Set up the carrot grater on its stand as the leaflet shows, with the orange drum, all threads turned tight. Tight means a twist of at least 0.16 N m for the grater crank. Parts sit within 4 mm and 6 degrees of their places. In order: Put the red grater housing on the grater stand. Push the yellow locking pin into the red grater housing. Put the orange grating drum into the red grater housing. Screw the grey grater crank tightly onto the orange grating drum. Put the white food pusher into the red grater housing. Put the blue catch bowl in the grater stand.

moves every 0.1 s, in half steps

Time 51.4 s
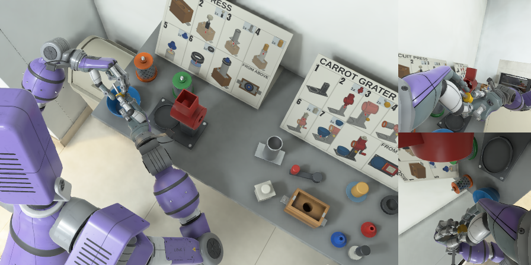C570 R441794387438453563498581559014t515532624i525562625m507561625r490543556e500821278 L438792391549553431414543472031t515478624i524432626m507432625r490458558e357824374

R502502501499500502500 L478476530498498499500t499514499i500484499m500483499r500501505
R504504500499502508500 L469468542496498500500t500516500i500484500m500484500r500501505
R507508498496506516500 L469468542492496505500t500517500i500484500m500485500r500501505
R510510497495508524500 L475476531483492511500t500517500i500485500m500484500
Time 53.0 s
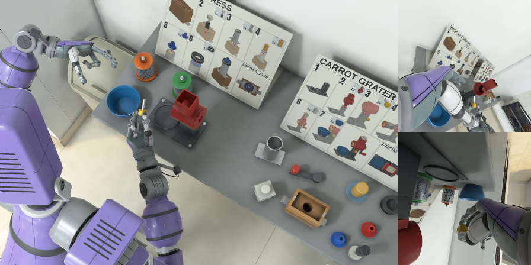C570 R456806377507436577442560555015t516532624i525562625m507561625r490543556e478832255 L425784404561519423427475436090t515506624i524400625m506401625r490460566e340815378

R517518472497506535500 L483504504468484516500e479496492
R519518473497504537500 L481504504471484515500
R519516473499504536500 L481504504471486515500
R519514473499504536500 L481504504471484515500
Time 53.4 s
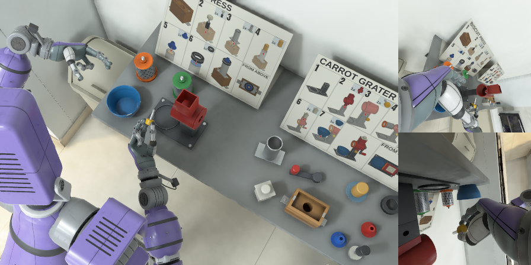C570 R460810370527442577430543557015t516532624i525562625m507561625r490543556e479829247 L421785405569509428439452437090t515506624i524400625m506401625r490459566e335814377

R519512473499502536500e520478476 L481504504471484515500
R520510471499502536500 L480504503471484515500
R520510471499500536500 L478504502471484515500
R520508471501500537500 L478504502472484513500
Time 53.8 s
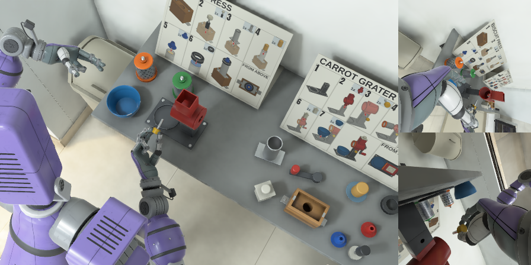C570 R466813364542453577421522557015t516532624i525562625m507561625r490543556e484823242 L416785406577502436454432443090t515506624i524400625m506401625r490460566e328811375

R521506472501500537500 L477504504471484515500
R521506474502498535500 L475502503471484515500
R524504477501498537500 L473502503471482515500
R523502479501496537500 L473504503473482515500
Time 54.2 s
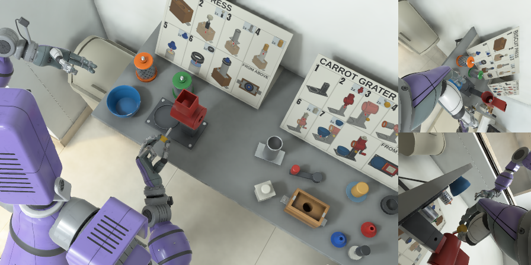C570 R471814359553466578417499556015t516532624i525562625m507561625r490543556e491817239 L411786407585497447469416455090t515506624i524400625m506401625r490460566e322807373

R524504481502496535500 L471504502473484513500
R524506488502494533500i496480492 L471504502473484513500
R523508500501494530500 L476504502477486510500
R525506514502496522500 L482502502485490507500
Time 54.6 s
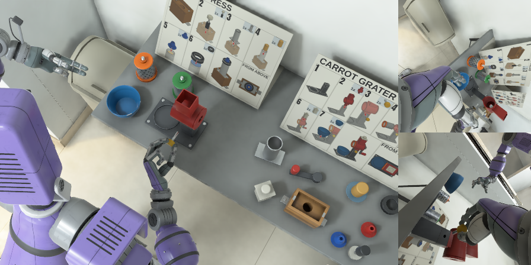C570 R476816357556478580417478552014t516532624i525562625m507561625r490543556e496811238 L406787408591496458482407468090t515506624i524400625m506401625r490459566e316804370

R524504522503498514500 L489500500492494505500
R517502522502498507500
R511502515
R503500508
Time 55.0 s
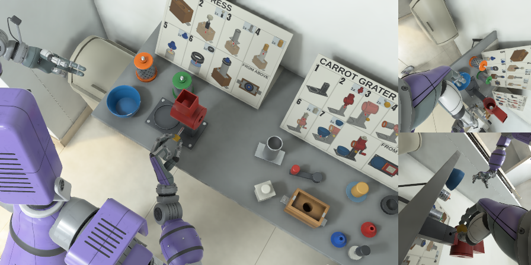C570 R480817361556480580418474551014t516532624i525562625m507561625r490543556e498812241 L405787408591497459484406470090t515506624i524400625m506401625r490459566e315803370

hold
hold
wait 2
R504500500497498501500
R507498503495494502500
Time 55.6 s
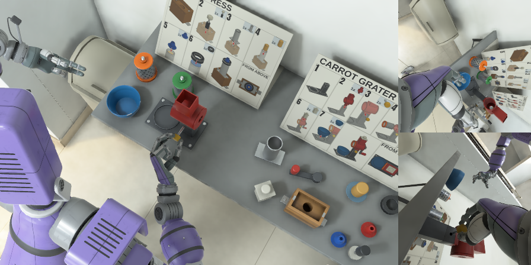C570 R480817361555481581417474550014t516532624i525562625m507561625r490543556e498812242 L405787408591497459484406470090t515506624i524400625m506401625r490460566e315803370

R510498508495494502500
R511498511
R510500512499498502500
R510500514
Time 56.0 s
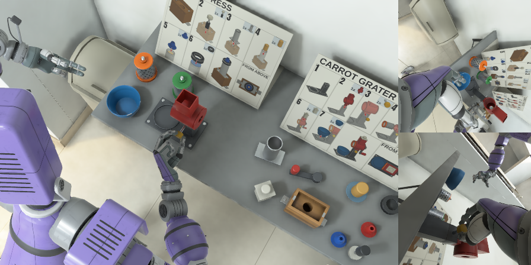C570 R482816364553483583417474548014t516532624i525562625m507561625r490543556e501810243 L405787408591497459484406470090t515506624i524400625m506401625r490460566e315803370

R508500514
R505500508
hold
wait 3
Ri495479491
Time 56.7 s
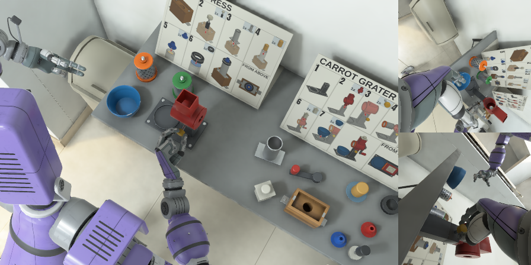C570 R483816365553483583417473548014t516532624i525562625m507561625r490543556e501811244 L405787408591497459484406470090t515506624i524400625m506401625r490460566e315803370

hold
hold
R503500508
R509500516
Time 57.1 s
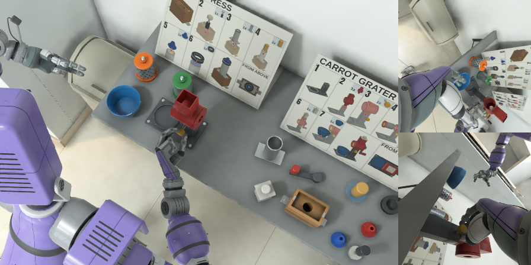C570 R484816366553483583417474548014t516532624i524562625m506560625r490543556e501811245 L405787408591497459484406470090t515506624i524400625m506401625r490459566e315803370

R511500521
R511500521
R510500514
R505500508
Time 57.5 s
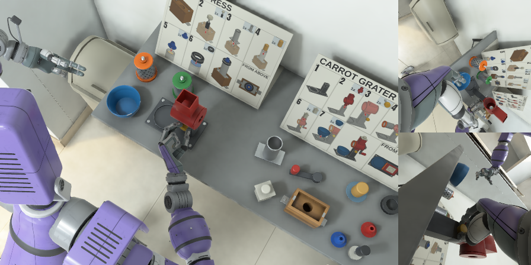C570 R486816370553483583417473548014t516532624i524562625m506560625r490543556e501812248 L405787408591497459484406470090t515506624i524400625m506401625r490459566e315803370

R502500505
R503500503500502500500 L499500502
hold
hold
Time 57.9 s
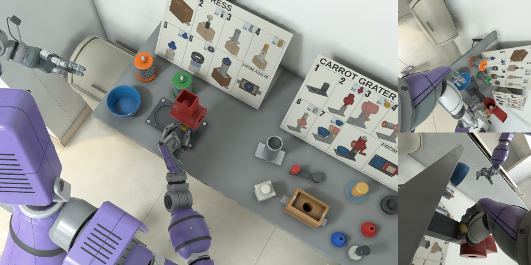C570 R486817370554483583417473549014t516532624i524562625m506560625r490543556e501813248 L405787408591497459484406470090t515506624i524400625m506401625r490460566e315803370

hold
Rt504526490i497484495m499489495
Rt501509498i499495499m500496499
Rt500499500i500501500m500501500
R503500503499500497500t500499500
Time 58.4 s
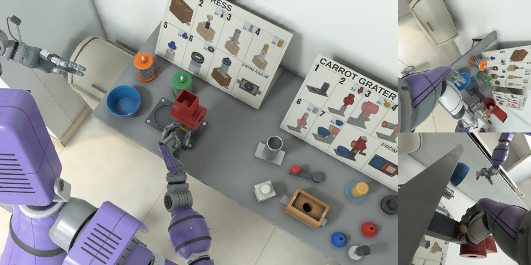C570 R486817370554483583417474549018t516529625i524562625m506561625r490543556e501813248 L405786408591497459484406470090t515506624i524400625m506401625r490460566e315803370

Rt500499500i500502500m500502500
R500500500t500499500i500503500m500502500
R494502489501502503500t500495500i500506500m500506500r500499502
R483506477t500489500i499512500m500511500r500499505
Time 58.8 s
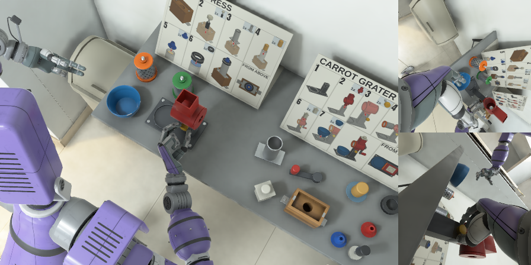C570 R485817369554484582417473549026t515526625i524567625m506566625r490542557e501813247 L405787408591497459484406470090t515506624i524400625m506401625r490459566e315803370

R471512470498500506500t500486500i499515500m500515500r500499505
R462516471496502511500t500485500i500516500m500516500r500499506
R459522489493506519500t500484500i500516500m500517500r500499505
R462524509489508524500t500485500i500514500m500515500r500499504
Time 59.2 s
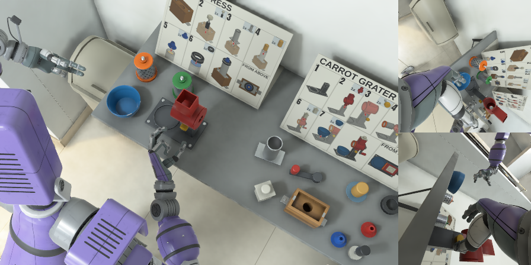C570 R477822365558493581422467553066t515507625i524589626m506587625r490541564e495816243 L405787408591497459484406470090t515506624i524400625m506401625r490460566e315803370

R467522526487508529500m500510500
R472516534486508531500
R476508540485508533500
R479502543485506533500
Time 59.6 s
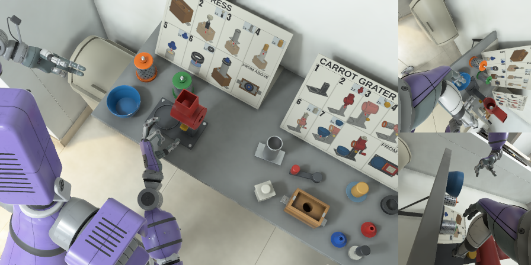C570 R471825372562516577435456561080t515499625i524594626m506594625r490540566e481828247 L405787408591497459484406470090t515506624i524400625m506401625r490460566e315803370

R484498547486506531500
R487496551484506530500
R489490556482506532500
R493484557480506531500
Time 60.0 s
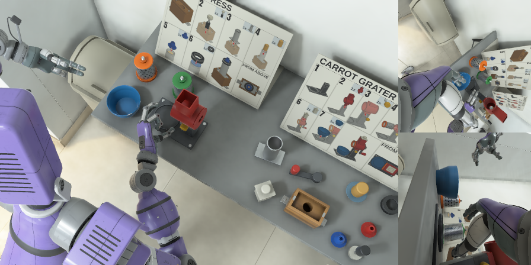C570 R469824384559539571449450570080t515499625i524594626m506594625r490540566e483831263 L405787408591497459484406470090t515506624i524400625m506401625r490459566e315803370

R494478560480506531500
R496474561482504532500
R497466563480504531500
R498460566480506529500
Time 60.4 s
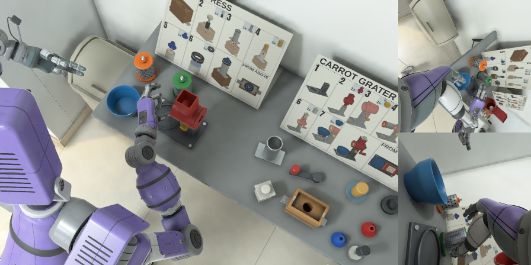C570 R468819397551561561464451579080t515499625i524594626m506594625r490540566e486830285 L405787408591497459484406470090t515506624i524400625m506401625r490460566e315803370

R496456571479506528500
R493454570477506528500
R486450572476506525500e493444619
R475452572474508522500e508420619
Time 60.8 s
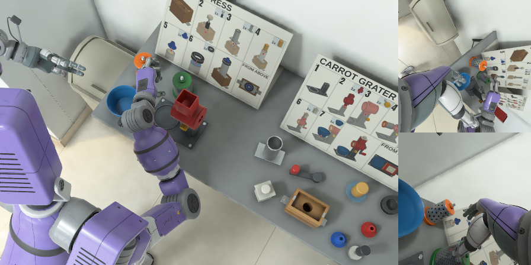C570 R465809412539580546477461589080t515499625i524594626m506594625r490540566e484821311 L405786408591497459484406470090t515506624i524400625m506401625r490460566e315803370

R461462569474510518500e493414613
R447476566472510511500e462428601
R436494557476508506500e441446582
R431512546480506501500e452448563
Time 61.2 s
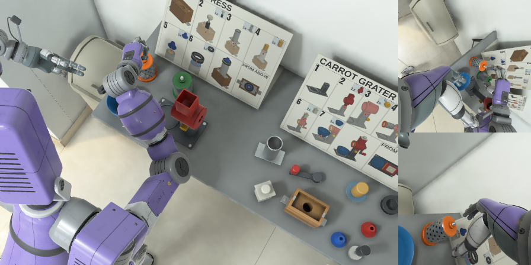C570 R455806424535589528485476596080t515499625i524594626m506594625r490540566e477805334 L405787408591497459484406470090t515506624i524400625m506401625r490459566e315803370

R447518531486506497500e475452542
R468516518493504497500e489466524
R485510507e496486509
R495504502
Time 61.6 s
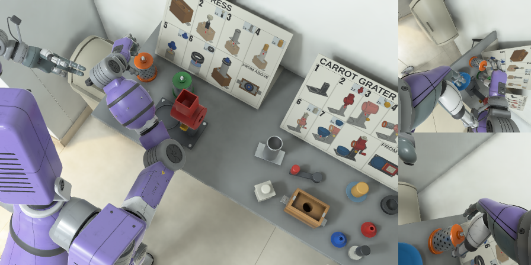C570 R446809429538591520488484598080t515499625i524594626m506594625r490540566e474797340 L405787408591497459484406470090t515506624i524400625m506401625r490460566e315803370

hold
hold
hold
R506510502
R511522506e513498494
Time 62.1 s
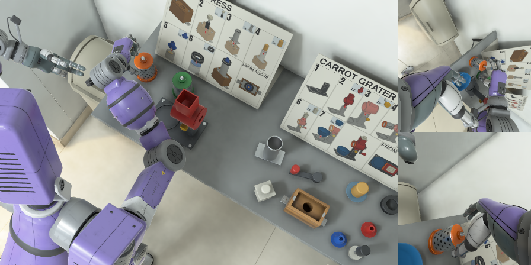C570 R447810429537591520488483598080t515499625i524594626m506594625r490540566e474798340 L405787408591497459484406470090t515506624i524400625m506401625r490459566e315803370

R516536508e522496493
R520542510e517504489
R518542509e508512490
R514534508
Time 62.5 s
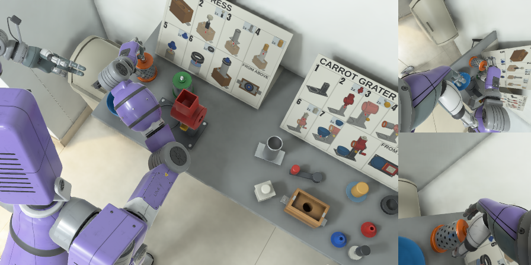C570 R450817431537591520488483598080t515499625i524594626m506594625r490540566e477798338 L405787408591497459484406470090t515506624i524400625m506401625r490460566e315803370

R511524504
R506512502
R502506501
hold
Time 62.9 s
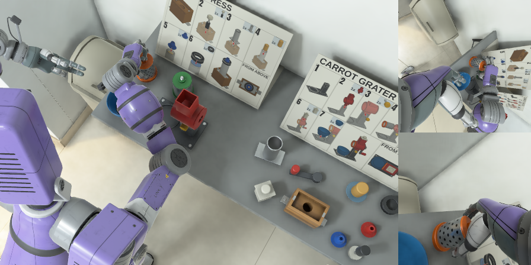C570 R452822431537591520488483598080t515499625i524594626m506594625r490540566e477800337 L405787408591497459484406470090t515506624i524400625m506401625r490460566e315803370

hold
Rt500503500i500496500m500495500
hold
Rt500503500i500496500m500495500
Rt499503500i500496500m500495500
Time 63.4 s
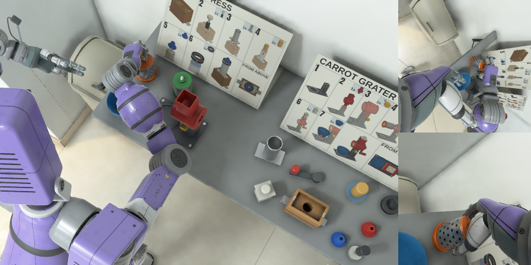C570 R452822431537591520488483598072t516502625i524590626m506589625r490540566e477800337 L405787408591497459484406470090t515506624i524400625m506401625r490460566e315803370

Ri500496500m500495500
Rt500503500i500496500m500495500
Ri500496500m500495500
Rt500503500i500496500m500495500
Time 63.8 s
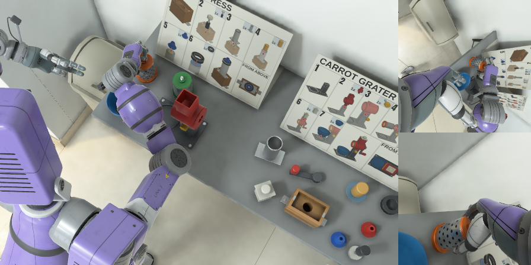C570 R452822431537591520488483598063t515505625i524585626m506583626r490540566e477800337 L405787408591497459484406470090t515506624i524400625m506401625r490459566e315803370

Ri500496500m500495500
Rt500498500i500496500m500500499
Ri500495500m500501500
Ri500495500
Ri500500499m500499500
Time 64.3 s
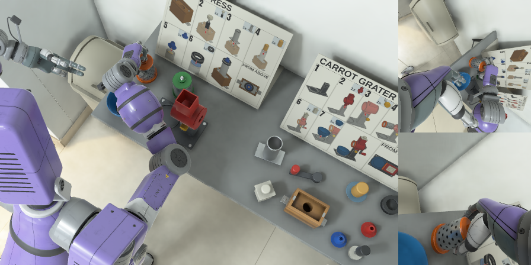C570 R452822431537591520488483598063t515503625i524579626m506583626r490540566e477800337 L405787408591497459484406470090t515506624i524400625m506401625r490460566e315803370

Rt501514500i499495499m500493499r500500499
Rt502529497i499488498m500486497r500500497
Rt502537494i499483497m500483495
R500492500i499482497r500500497
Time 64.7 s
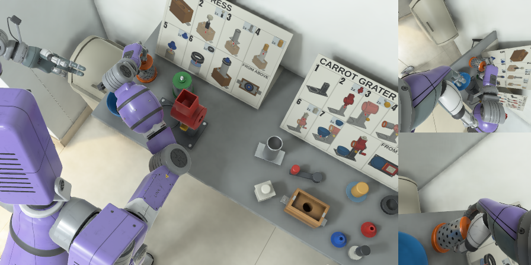C570 R452822431537591520488483598057t515508625i524579625m507580625r490540563e477800337 L405787408591497459484406470090t515506624i524400625m506401625r490459566e315803370

R498476499t502536493i498479496m499481495r500500497
R491454496503498503500
R478434490505494508500r500501497
R468428482510488514500
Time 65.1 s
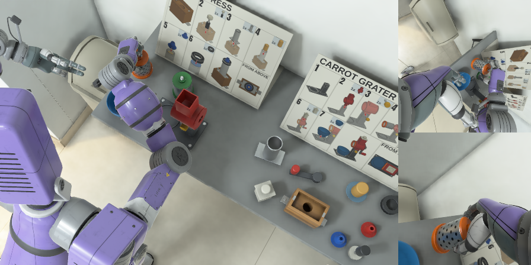C570 R448811430533591524485480597057t515507625i524578625m506579625r490541559e478797338 L405787408591497459484406470090t515506624i524400625m506401625r490459566e315803370

R462434475512484519500
R465442469514482525500t503538493i498481497m500483496r500501498
R473452470515480527500
R483464472513480528500e528518470
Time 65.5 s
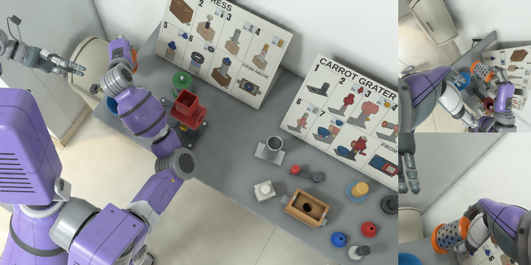C570 R440799424511592537477466591057t515507625i524578625m506579625r490542557e482800335 L405787408591497459484406470090t515506624i524400625m506401625r490460566e315803370

R490468470515482529500m500483495r500501498e534518466
R494472470515484529500e544512463
R498476471515484529500e541514460
R499478470516484530500e530526456
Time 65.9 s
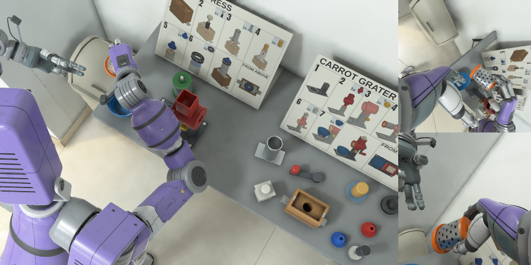C570 R438793418486587548475450583057t515507625i524578625m506579625r490543555e490803327 L405786408591497459484406470090t515506624i524400625m506401625r490460566e315803370

R501482470516486532500
R502484471516488532500
R502484471516490532500
R500488472516492532500
